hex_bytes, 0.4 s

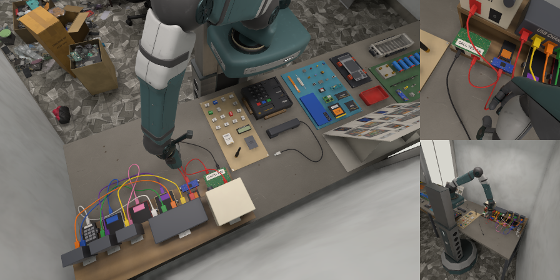R -98 782 275, 1 74 67, 11 67 -74, 7, tips 18 31 107, 18 63 108, 6 43 74. Base. Camera 1690, 3 93 38, 100 -3 0

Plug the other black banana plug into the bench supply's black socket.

7277A182C87568A4C6EDB800800800800800800800800800800800800
